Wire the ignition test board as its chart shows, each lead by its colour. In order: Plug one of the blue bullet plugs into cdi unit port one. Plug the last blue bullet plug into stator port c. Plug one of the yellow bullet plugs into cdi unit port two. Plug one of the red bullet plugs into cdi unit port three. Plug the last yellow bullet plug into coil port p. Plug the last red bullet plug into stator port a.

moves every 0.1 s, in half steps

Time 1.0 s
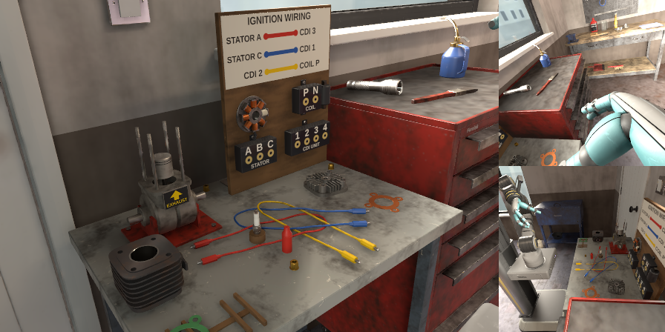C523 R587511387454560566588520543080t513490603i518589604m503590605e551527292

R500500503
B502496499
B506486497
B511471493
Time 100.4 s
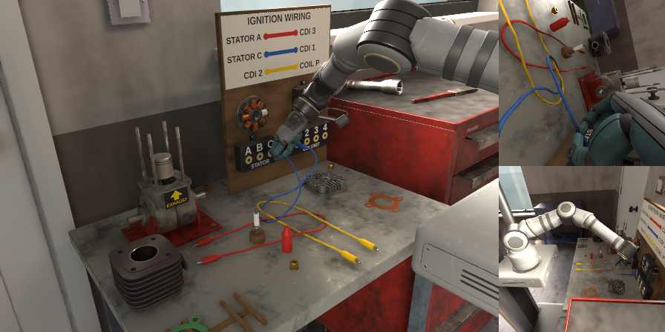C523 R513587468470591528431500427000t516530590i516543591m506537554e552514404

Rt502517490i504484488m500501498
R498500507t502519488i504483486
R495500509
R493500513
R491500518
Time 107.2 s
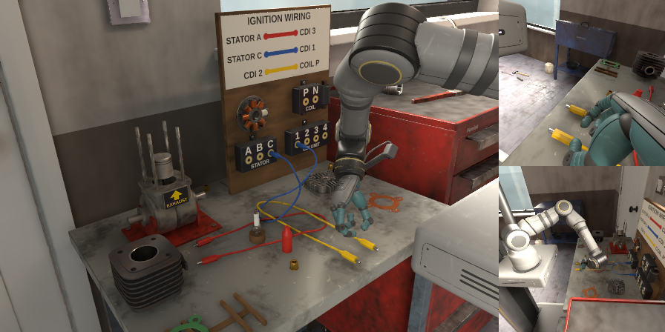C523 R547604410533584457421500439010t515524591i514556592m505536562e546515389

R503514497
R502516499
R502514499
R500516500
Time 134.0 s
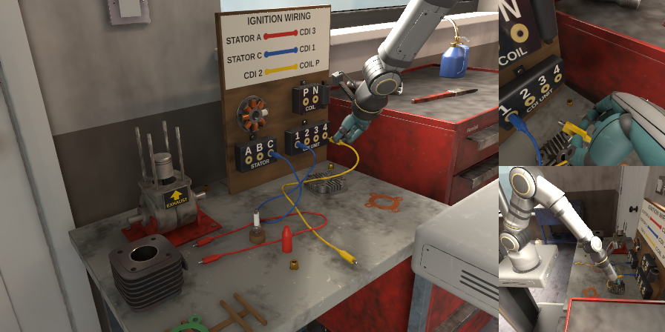C523 R548581473438578511560538570002t515528590i515547592m506538553e590477404

R492502506500518503500
R484508515500520503500
R464520535498526504500
R448532553498528504500
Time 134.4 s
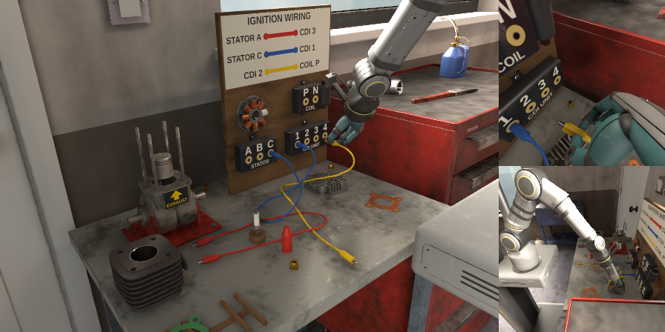C523 R545583477439577518567539563002t515528590i515547592m506538553e587479405

R444536558
R454532548t501509495i502491494
R473520530500504500500t501511495i502489493
hold
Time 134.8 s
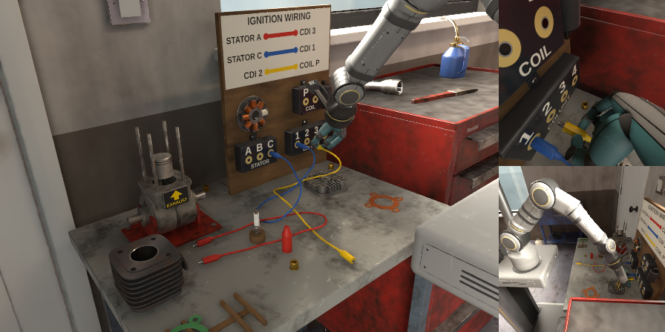C523 R538588484439577521571540558001t515528590i516547592m506538553e581487412

Rt501508497i501492496
Ri499492495
hold
hold
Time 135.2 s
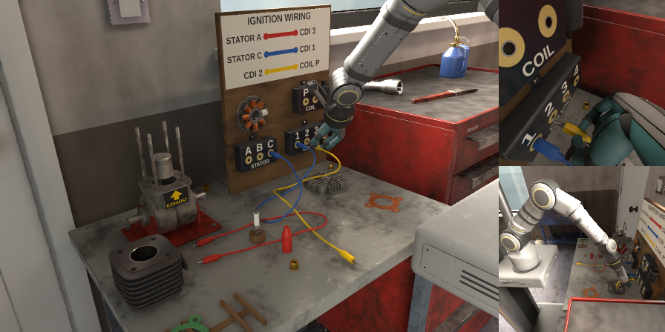C523 R537588484439577522571540557002t515528590i515547592m506538553e581488412

hold
R499498506500504500500
R497498513498506501500
R495500517
R493500516498504501500t501507497i501493496
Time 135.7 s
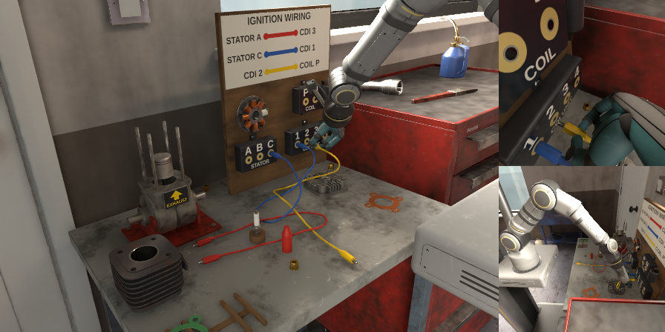C523 R537588485440576523573541556002t515528590i515547592m506538553e581488413

R494496515500502500500
R494492512
R496492508
Rt502508497
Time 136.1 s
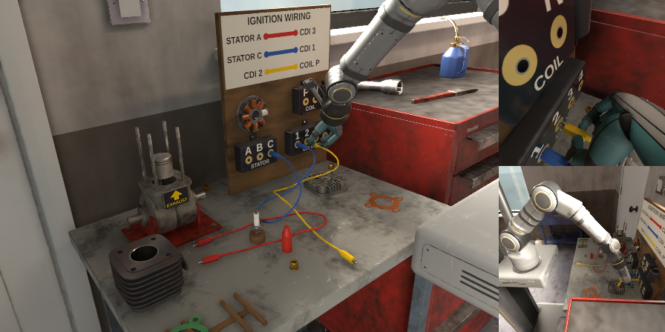C523 R536587487440577523573541555002t515528590i515547592m506538553e581489414

Rt502509496i502491495
Rt502511495i502489494
Rt502512494i502488492
Rt502514493i502486491
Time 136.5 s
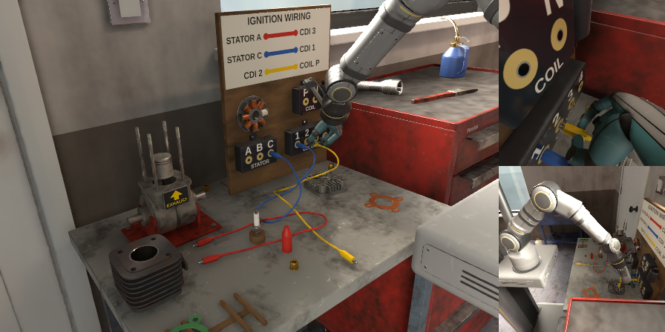C523 R536587487440577523573541555001t515528590i517548592m506538553e581489414

Rt503515492i501484489
hold
Ri502485489
hold
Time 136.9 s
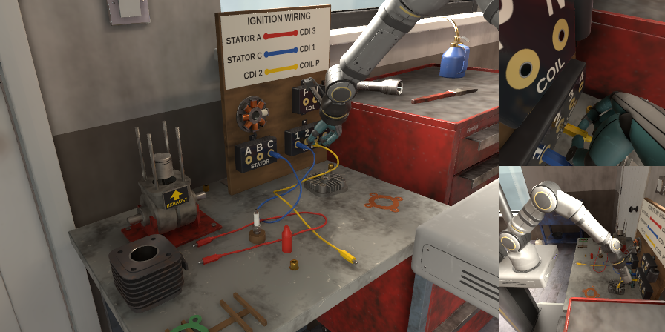C523 R536587487440577523573541555001t514529590i516547592m506538553e581489414

R497498503t503516491i503484488
R494496505t505522486i505479483
R491496508i505479482
R485494510t505523485i505478482
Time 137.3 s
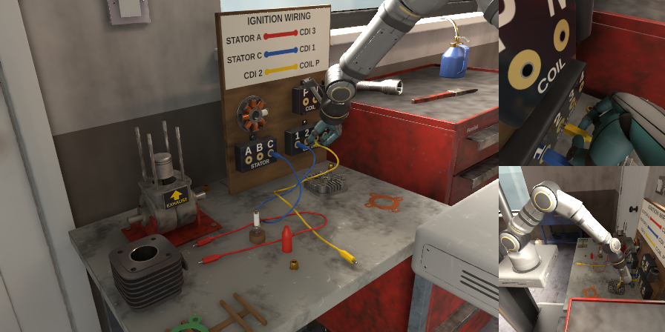C523 R536587487440577523573541555001t514529590i515548592m506538553e581489414

R482496512
R482496512
Re503508510
hold
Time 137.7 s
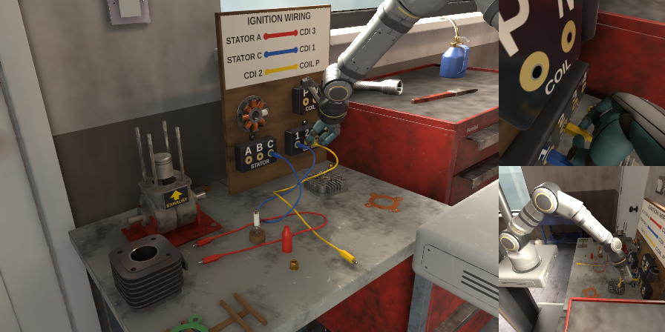C523 R535587488441577523574540554001t514529590i515548592m506538553e581490415

hold
hold
hold
R484496513
R481496515
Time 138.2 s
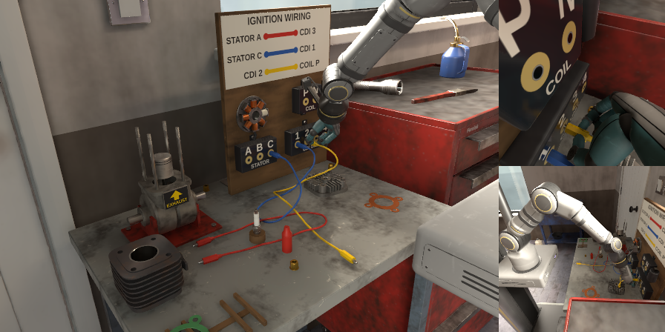C523 R535587488441577523574541554001t514530590i515548592m506538553e582490416

R478494518
R480496514
hold
hold
